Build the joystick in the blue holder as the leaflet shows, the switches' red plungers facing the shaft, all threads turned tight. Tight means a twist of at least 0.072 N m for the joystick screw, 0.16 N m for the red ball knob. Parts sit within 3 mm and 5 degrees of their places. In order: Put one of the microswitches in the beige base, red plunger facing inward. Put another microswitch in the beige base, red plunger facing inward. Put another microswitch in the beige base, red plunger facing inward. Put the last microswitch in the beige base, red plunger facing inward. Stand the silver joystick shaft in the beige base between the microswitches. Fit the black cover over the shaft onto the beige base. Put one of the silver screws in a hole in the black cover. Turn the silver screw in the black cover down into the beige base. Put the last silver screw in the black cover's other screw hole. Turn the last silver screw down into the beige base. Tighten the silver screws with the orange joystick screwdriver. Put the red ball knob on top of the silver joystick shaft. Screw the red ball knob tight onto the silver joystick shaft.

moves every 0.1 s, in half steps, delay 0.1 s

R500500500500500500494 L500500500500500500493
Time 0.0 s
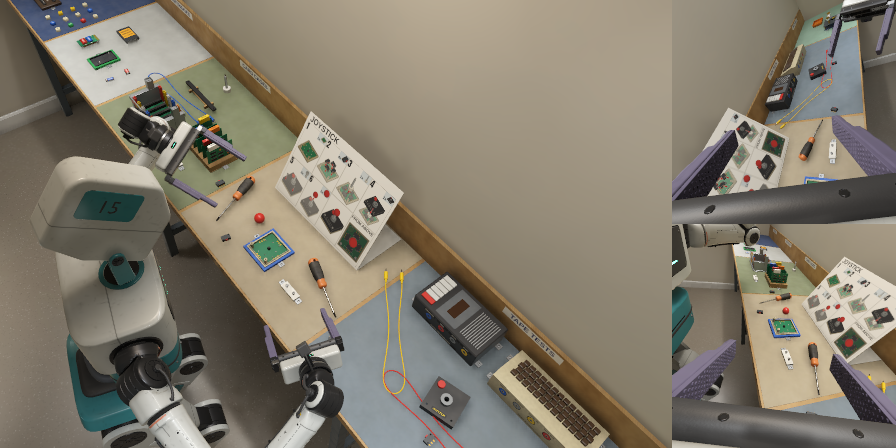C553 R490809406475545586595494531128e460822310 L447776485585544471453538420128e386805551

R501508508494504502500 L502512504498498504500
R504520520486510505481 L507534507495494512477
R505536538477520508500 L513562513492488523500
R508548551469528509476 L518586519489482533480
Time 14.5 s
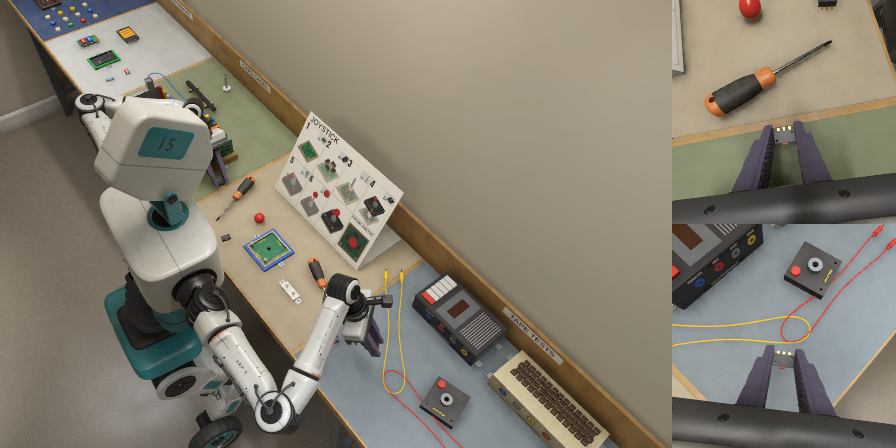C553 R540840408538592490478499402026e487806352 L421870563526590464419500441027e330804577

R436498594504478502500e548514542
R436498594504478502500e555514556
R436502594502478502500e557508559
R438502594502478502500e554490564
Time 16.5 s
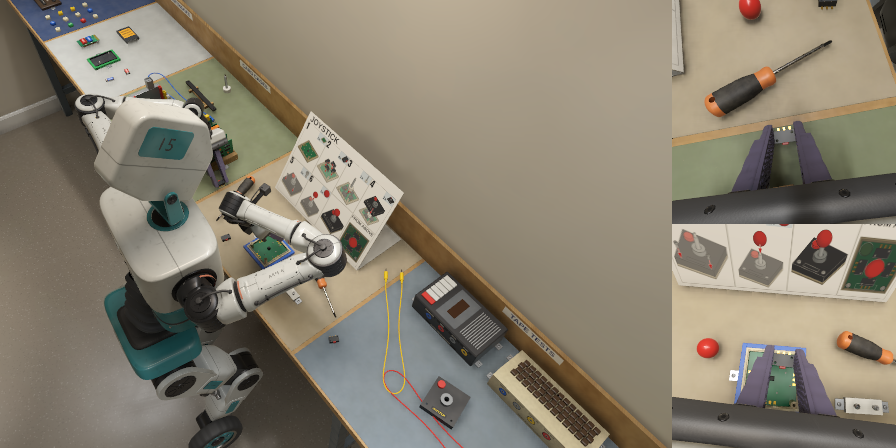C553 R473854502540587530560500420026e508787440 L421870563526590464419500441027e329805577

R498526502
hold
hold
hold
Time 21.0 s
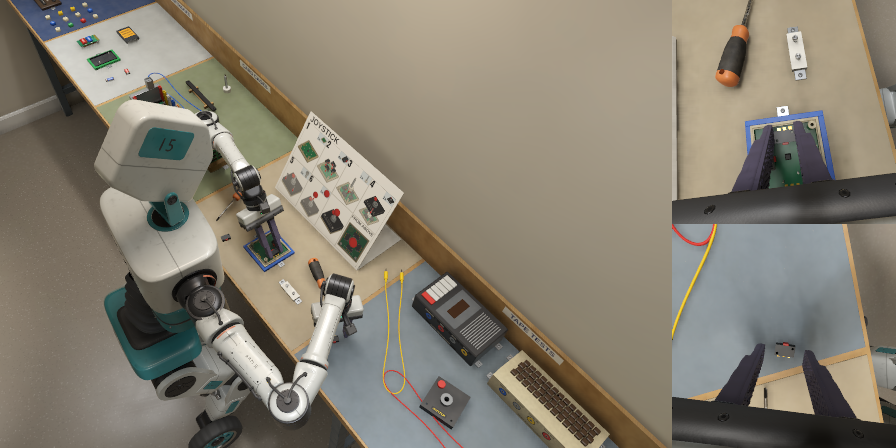C553 R516867424500600500402500478051e490806354 L471866492528590466422500437027e414818578

R500520500500502500500 L500508500
hold
hold
R500500500500500500462 L500504500500500500510
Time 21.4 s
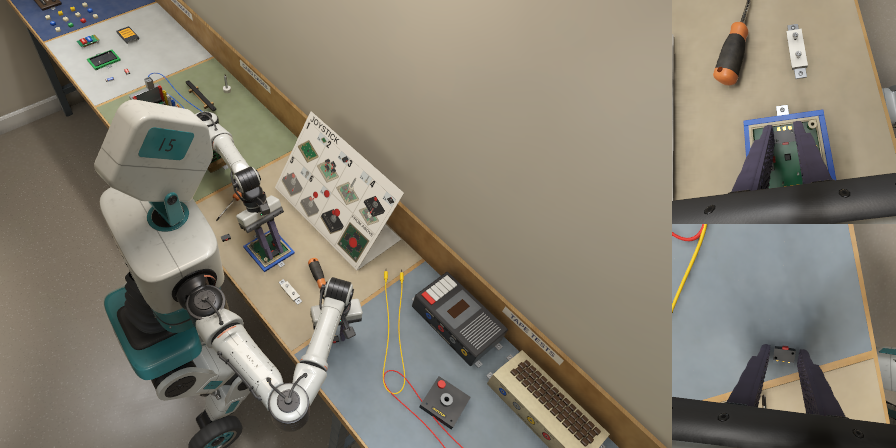C553 R516871424500600500402500479037e489806353 L471868492528590466422500437027e413819578

L500504500500500500508
hold
hold
hold
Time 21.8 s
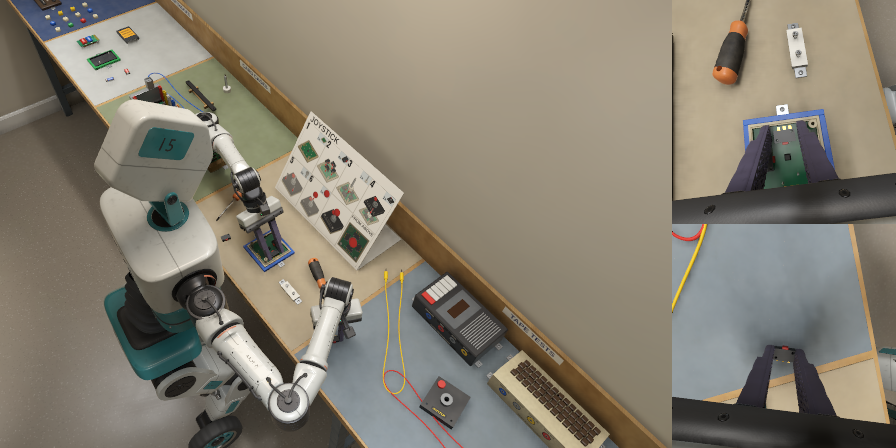C553 R516871424500600500402500479026e489806353 L471868492528590466422500437035e413820578

L500498500
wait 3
R498478502500490500500 L500478500
R493456509500476500500 L498456504500498502500
R476440528500454500500 L490442527503484508500e497454508
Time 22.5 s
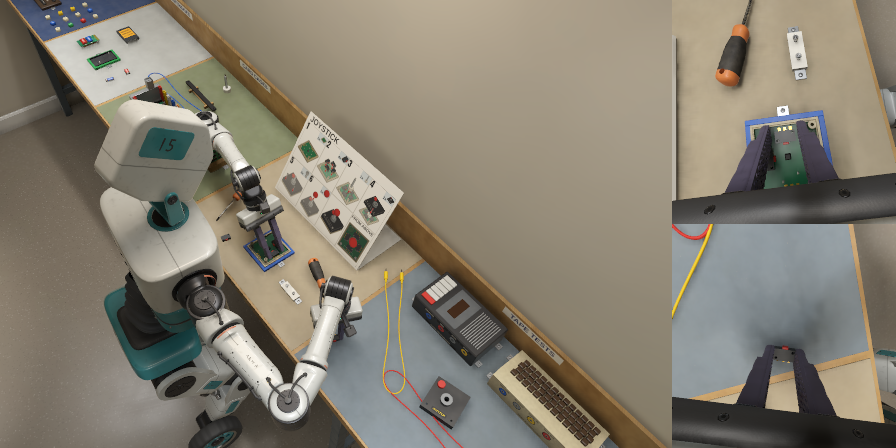C553 R516868424500600501404500474026e489806353 L471865492528590466422500437035e413819578

R460434552500438500500 L483438556503468514503
R448444569500432500500 L477448582505462514500
R440462577500434500500 L470464599505460514500
R435476584500436500500e557478578 L467476605505460514500
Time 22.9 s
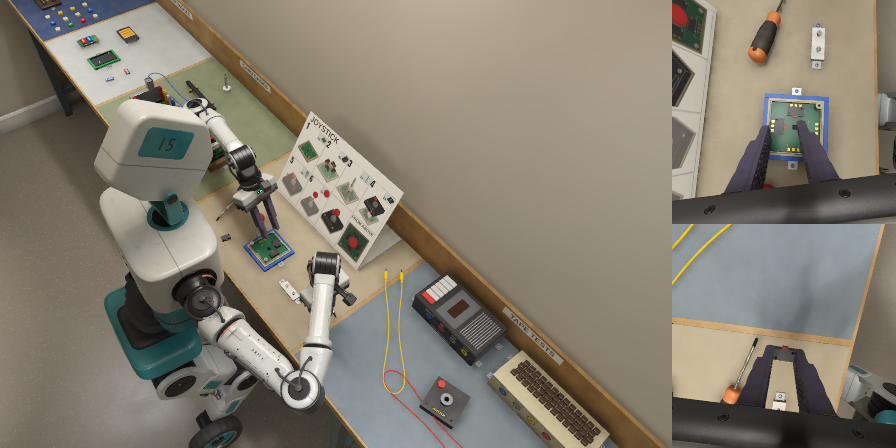C553 R505855438501600500429501430026e500802364 L466852508527593476442496418038e405808583

R433484586500440502500e555476586 L467482607507462511500
R433490586500442502500e550474594 L467486607507462511500
R433496586500444502500 L467490607507462509500
R433498586502446500500 L467492609507464507500
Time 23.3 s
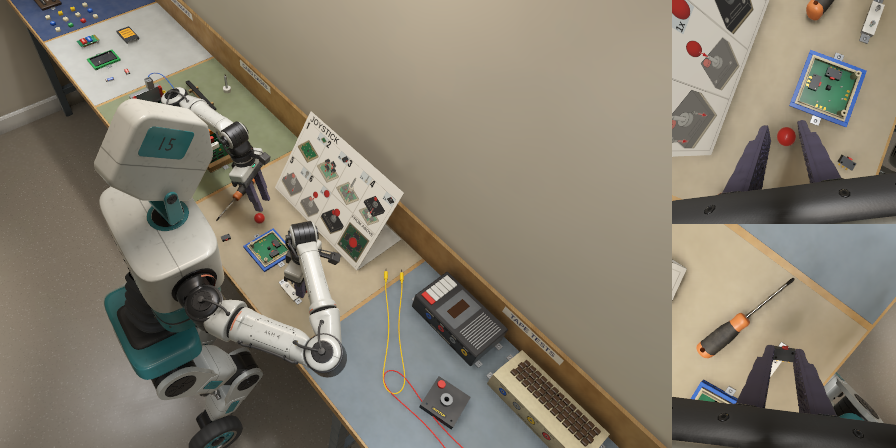C553 R492852454500600500462500407026e508798380 L459849529525596486465495406038e393805588

R433500586502446502500 L467492609506464505503
R433504586502446502500 L467494607506464505500
R433508586500444502500 L467496609506464505504
R433514586502442500500 L467496609508466503500
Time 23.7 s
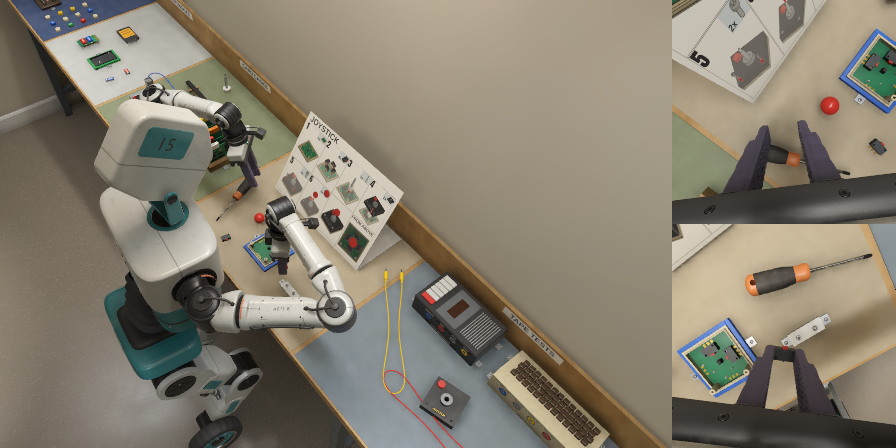C553 R477853473500600500503500400026e515795405 L452848552523597497492498400038e376804590

R435520584502440500500 L467498607508466503500e440492497
R438532577502438502500e483512604 L467498607508466501500
R447542567502438502500 L467498609508464499500
R467546541502454500500 L465498607508466499500
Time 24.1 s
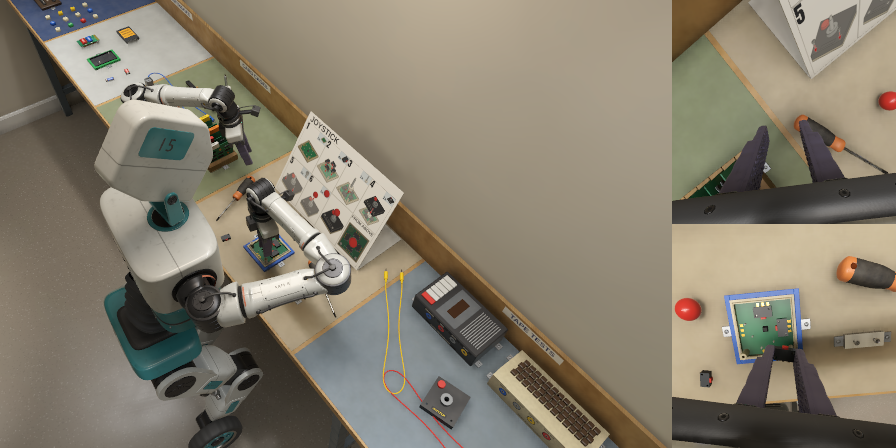C553 R462859492499600499552500415026e512797436 L443847579521597509522504402042e359803589

R487544517502476500500 L467500607508466499500
R500526504502490500500 L467500607508466497503
R502508500 L467500607508466497500
L467500609510466495500
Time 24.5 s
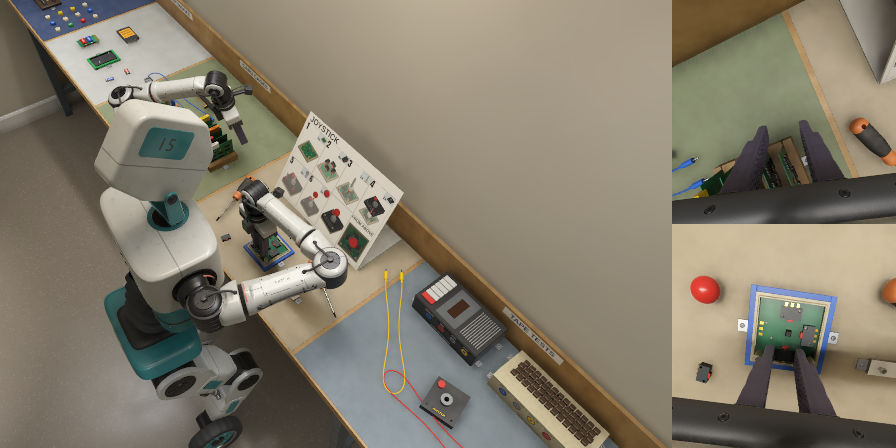C553 R460865494500600500562500422026e511801439 L437847600519597517543508410042e353804588

L467500609510466495500
L467500609509466493500
R500500500 L467500607509466493500
L467500607509466493500
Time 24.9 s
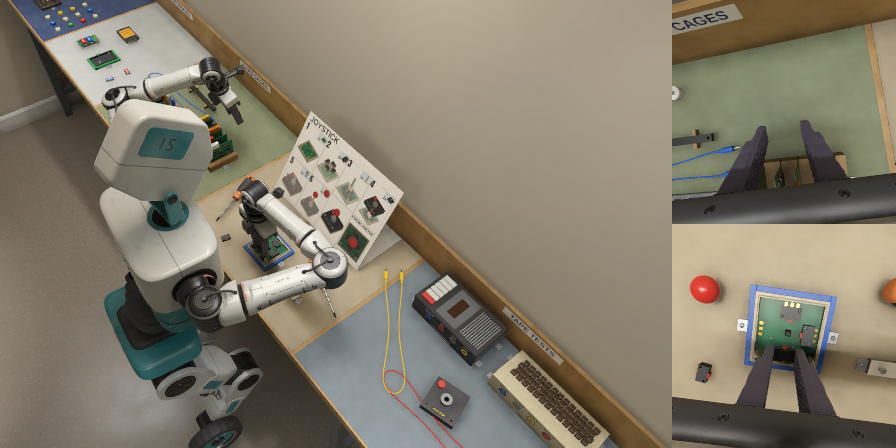C553 R460865494500600500562500422026e511801439 L429847623517595528565510425045e348805587

L467500607509466491503
L467502609509466489500
L467502609511468489504
L469502607511468489500
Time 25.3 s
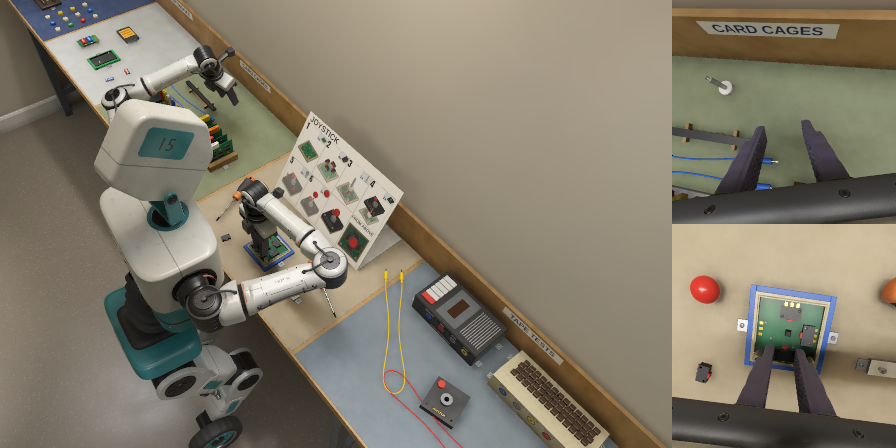C553 R460865494500600500562500422026e511801439 L421847647515592537583509444049e348806586

L469504607511468487500
L471506605511468487500
L472508599511468487500e521498506
L480512576511474487500
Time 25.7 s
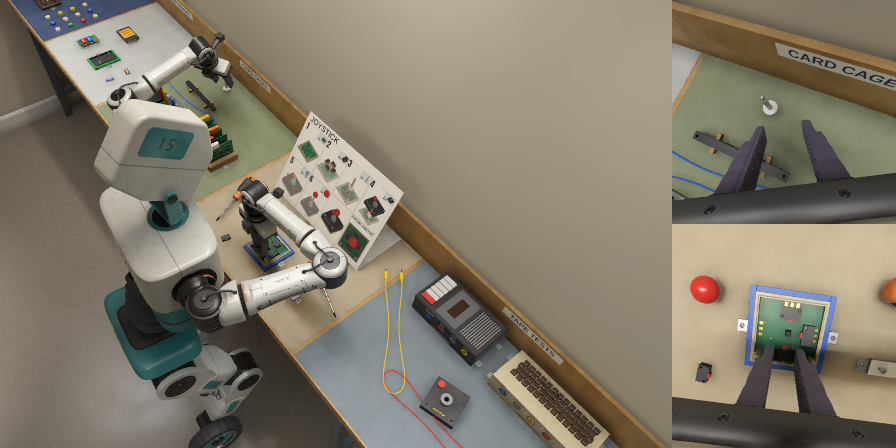C553 R460865494500600500562500422026e511801439 L414849670513588546594504467049e352807588

L488512551509482489500
L496508524
hold
L502500500
